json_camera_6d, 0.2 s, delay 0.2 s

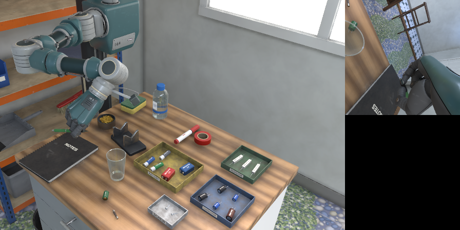R -289 56 1045, -45 65 61, -38 48 -79, 0, tips 18 35 106, 19 54 108, 6 44 65, -10 42 58, -22 41 52. Camera 753, 5 -84 -55
{"arm": {"position": [-0.289, 0.056, 1.045], "rotation": [0.809, 0.588, -0.024, -0.375, 0.484, -0.791], "gripper": 0.000, "thumb": [0.018, 0.035, 0.106], "index": [0.019, 0.054, 0.108], "middle": [0.006, 0.044, 0.065], "ring": [-0.010, 0.042, 0.058], "little": [-0.022, 0.041, 0.052]}}

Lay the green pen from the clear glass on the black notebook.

{"arm": {"position": [-0.334, 0.114, 1.096], "rotation": [0.672, 0.736, 0.080, -0.432, 0.478, -0.765], "gripper": 0.000, "thumb": [0.018, 0.038, 0.104], "index": [0.020, 0.050, 0.106], "middle": [0.006, 0.044, 0.066], "ring": [-0.010, 0.041, 0.058], "little": [-0.021, 0.041, 0.052]}}
